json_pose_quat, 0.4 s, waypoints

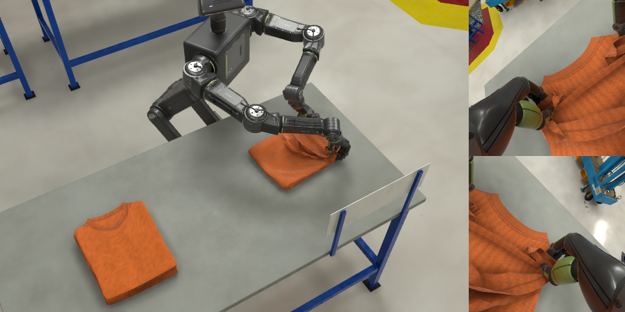R 627 -97 34, -10 -23 -97, 40 88 -25, 0, tips 17 46 121, 22 59 126, 4 57 124, -12 53 122, -28 54 109. L 445 -15 34, -12 -23 -97, -45 -85 26, 0, tips 17 -44 122, 21 -60 126, 4 -57 125, -13 -53 122, -28 -55 109. Base. Camera 1007 -1514 1721, -33 55 -77, 86 51 -1
{"right": {"position": [0.627, -0.097, 0.034], "rotation": [0.026, -0.210, -0.970, 0.123], "gripper": 0.000, "thumb": [0.017, 0.046, 0.121], "index": [0.022, 0.059, 0.126], "middle": [0.004, 0.057, 0.124], "ring": [-0.012, 0.053, 0.122], "little": [-0.028, 0.054, 0.109]}, "left": {"position": [0.445, -0.015, 0.034], "rotation": [0.128, 0.962, -0.240, -0.031], "gripper": 0.000, "thumb": [0.017, -0.044, 0.122], "index": [0.021, -0.060, 0.126], "middle": [0.004, -0.057, 0.125], "ring": [-0.013, -0.053, 0.122], "little": [-0.028, -0.055, 0.109]}, "base": [0.000, 0.000, 0.000]}

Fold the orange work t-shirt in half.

{"right": {"position": [0.631, -0.091, 0.035], "rotation": [0.024, -0.211, -0.971, 0.110], "gripper": 0.008, "thumb": [0.016, 0.034, 0.124], "index": [0.021, 0.061, 0.125], "middle": [0.004, 0.061, 0.125], "ring": [-0.012, 0.061, 0.122], "little": [-0.027, 0.062, 0.109]}, "left": {"position": [0.449, -0.008, 0.034], "rotation": [0.113, 0.964, -0.241, -0.028], "gripper": 0.009, "thumb": [0.015, -0.034, 0.124], "index": [0.021, -0.061, 0.125], "middle": [0.004, -0.061, 0.125], "ring": [-0.013, -0.062, 0.122], "little": [-0.028, -0.064, 0.109]}}
